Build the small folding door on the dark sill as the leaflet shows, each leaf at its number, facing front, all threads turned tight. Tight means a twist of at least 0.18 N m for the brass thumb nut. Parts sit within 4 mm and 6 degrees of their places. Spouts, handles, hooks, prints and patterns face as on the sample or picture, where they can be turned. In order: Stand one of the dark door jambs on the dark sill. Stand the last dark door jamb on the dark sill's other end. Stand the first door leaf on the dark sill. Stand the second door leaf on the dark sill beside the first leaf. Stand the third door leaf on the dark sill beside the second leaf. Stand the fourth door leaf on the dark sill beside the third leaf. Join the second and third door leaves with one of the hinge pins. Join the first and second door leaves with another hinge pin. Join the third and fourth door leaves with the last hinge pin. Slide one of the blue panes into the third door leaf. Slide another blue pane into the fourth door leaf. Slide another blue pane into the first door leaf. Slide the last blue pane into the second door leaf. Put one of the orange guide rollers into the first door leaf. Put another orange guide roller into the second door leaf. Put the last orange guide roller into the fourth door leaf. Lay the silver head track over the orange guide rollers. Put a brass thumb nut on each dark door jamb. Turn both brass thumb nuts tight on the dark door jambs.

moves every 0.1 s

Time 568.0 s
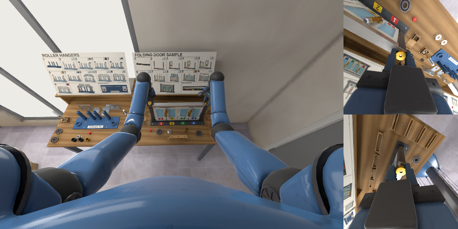C558 R564680385501600500550500414028e558631306 L461679384500600500408500461027e452632305 E500558

R499499500501547500500
R499499501500547500500
R500499501500546500500
R500499501501546500500
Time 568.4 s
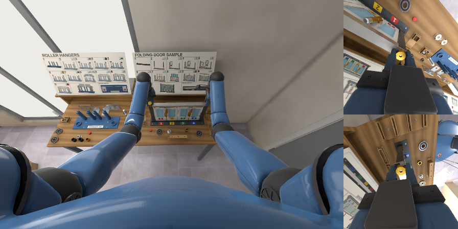C558 R564680385501600500484500401028e558631306 L461679384500600500408500461027e452632305 E500558

R500499501501542500500
R500499501501527500500
hold
hold
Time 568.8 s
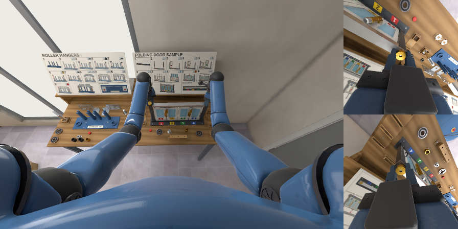C558 R563680385500600500446500416027e558631306 L461679384500600500408500461027e452632305 E500558

hold
R501500500500511500500
R501500500500520500500
R501500500500515500500
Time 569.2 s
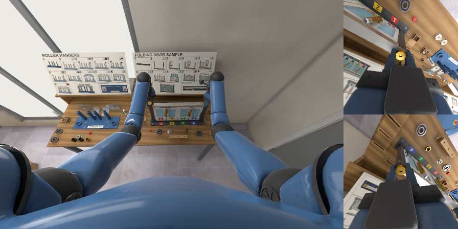C558 R564680385500600500434500425027e558631306 L461679384500600500408500461027e452632305 E500558

hold
hold
R500499501501511500500
R501499501501520500500
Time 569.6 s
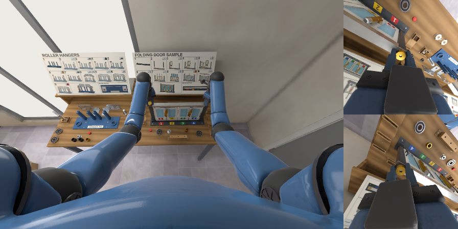C558 R563680385500600500426500433026e558631306 L461679384500600500408500461027e452632305 E500558

R501499500500514500500
hold
hold
R501499500500501500510
R501499500501501500508
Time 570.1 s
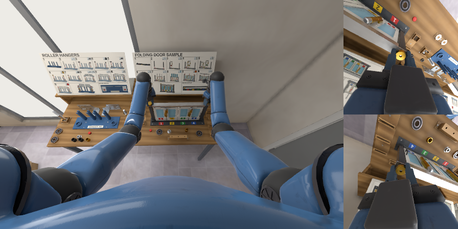C558 R564680385500600500419500442026e558631306 L461679384500600500408500461027e452632305 E500558

hold
hold
R500500500
hold
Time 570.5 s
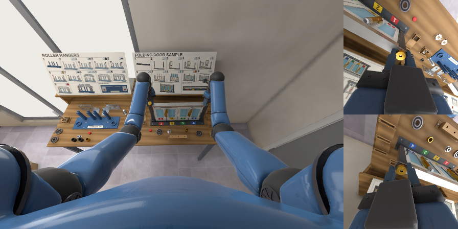C558 R564680385500600501418500442034e558631305 L461679384500600500408500461027e452632305 E500558

R500500500500496500500
R500499500500477500500
R500499499499456499500
R500500499499447499500
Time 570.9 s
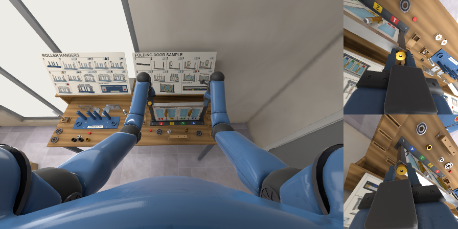C558 R564680385501600500443501418034e558631306 L461679384500600500408500461027e452632305 E500558

R500500500500445500500
R500500500500445500500
R500500499500445500500
R500500499500445500500
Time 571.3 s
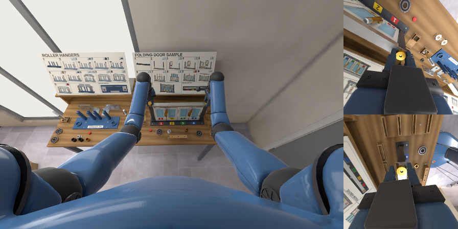C558 R564680385501600500512500401034e558631305 L461679384500600500408500461027e452632305 E500558

R500499500500445500500
R500499500499445500500
R500500500499448500500
R500500500500468500500
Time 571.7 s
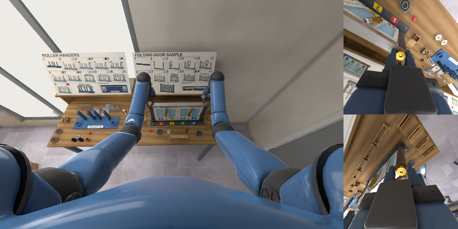C558 R564680385500600500586500449034e558631306 L461679384500600500408500461027e452632305 E500558

R500500499500489500500
hold
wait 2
R500499500500500500465
hold
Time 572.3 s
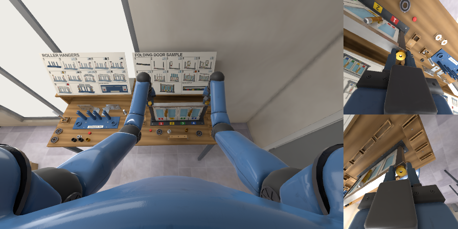C558 R564680385500600500591500458034e558631306 L461679384500600500408500461027e452632305 E500558

hold
hold
hold
hold
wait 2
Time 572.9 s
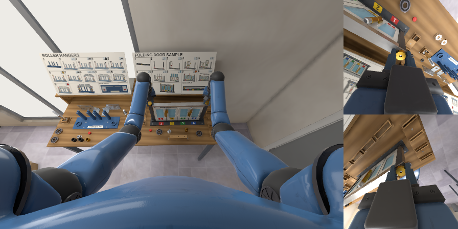C558 R564680385500600500591500458026e558631306 L461679384500600500408500461027e452632305 E500558

R499500500500506500500
R499500500501523500500
R499500500501539500500
R499500499500545500500
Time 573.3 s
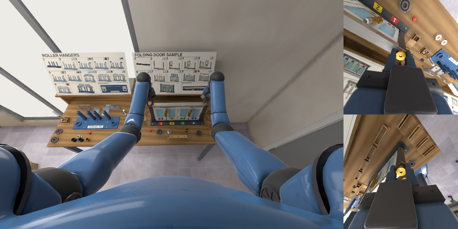C558 R564680385500600501574500433027e558631306 L461679384500600500408500461027e452632305 E500558

R499500500500546500500
R499500500500546500500
R499499500500546500500
R499499501501546500500
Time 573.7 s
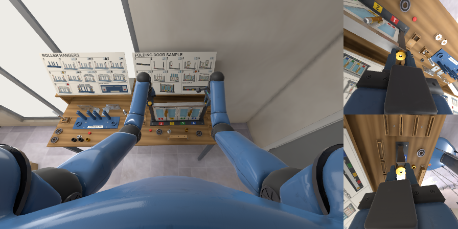C558 R564680385500600500514500401027e558631306 L461679384500600500408500461027e452632305 E500558

R500499501501546500500
R500499501501546500500
R500499501501540500500
R500499501501523500500
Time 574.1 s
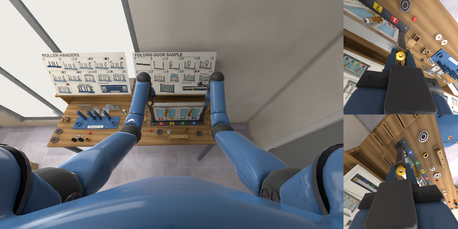C558 R564680385501600500452500412027e558631306 L461679384500600500408500461027e452632305 E500558

hold
hold
R500499501500511500500
R500499501500520500500
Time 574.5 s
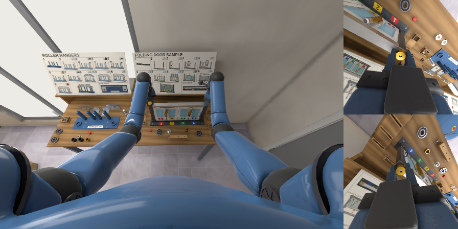C558 R563680385500600500441500419027e558631306 L461679384500600500408500461027e452632305 E500558

R501499501501515500500
hold
hold
R501500500500511500500
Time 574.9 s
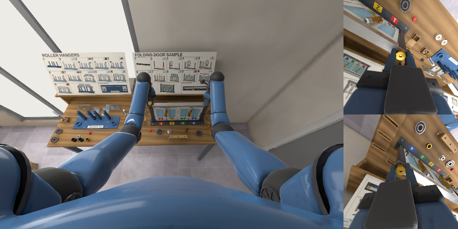C558 R563680385500600500431500428027e558631305 L462679384500600500408500461027e452632305 E500558

R501500500500520500500
R501500501500514500500
R500499501501505500500
hold
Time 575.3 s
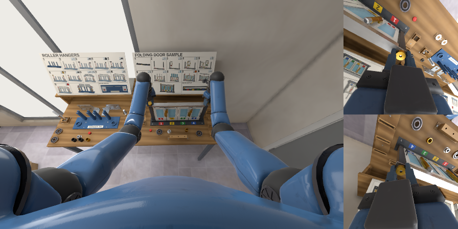C558 R564680385500600500419500442026e558631306 L461679384500600500408500461027e452632305 E500558

hold
R500499501500501500510
R500499501500501500508
hold
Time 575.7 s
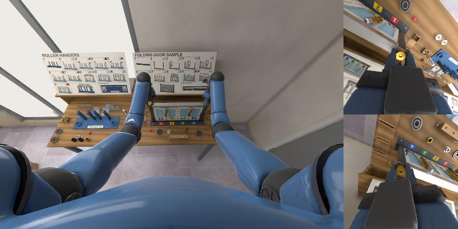C558 R564680385500600500418500442026e558631306 L461679384500600500408500461027e452632305 E500558

hold
hold
hold
R500500499500496500500
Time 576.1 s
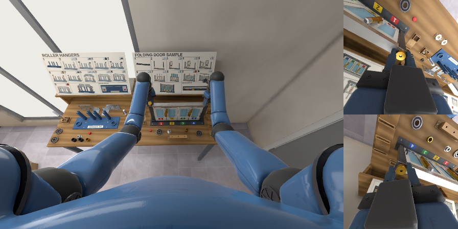C558 R564680385500600500419500442034e558631306 L461679384500600500408500461027e452632305 E500558

R500500499500477499500
R500500499500456499500
R500500500500446500500
R500500500500445500500
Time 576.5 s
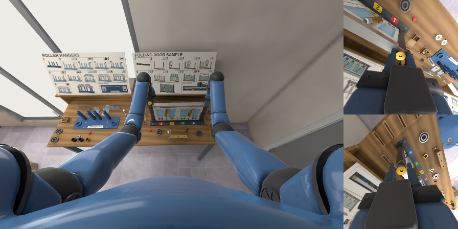C558 R564680385501600500471500404034e558631306 L461679384500600500408500461027e452632305 E500558

R500499500500445500500
R500499499500445500500
R500500500500445500500
R500500500499445500500
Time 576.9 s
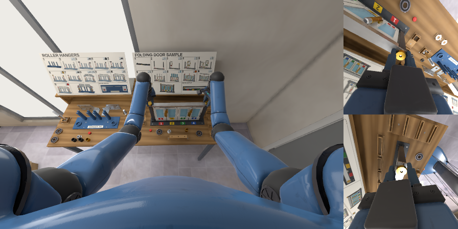C558 R564680385500600500551500414034e558631305 L461679384500600500408500461027e452632305 E500558

R500499500500445500500
R500500499500448500500
R500500499500468499500
R500499500500489500500
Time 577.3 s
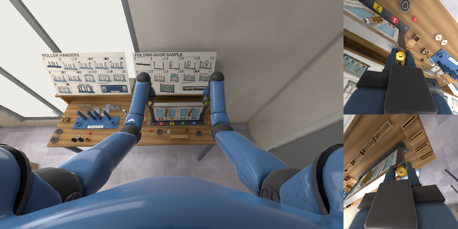C558 R564680385500600500591500458034e558631305 L461679384500600500408500461027e452632305 E500558

R500500500500498500500
hold
R500500499500500500466
hold
hold
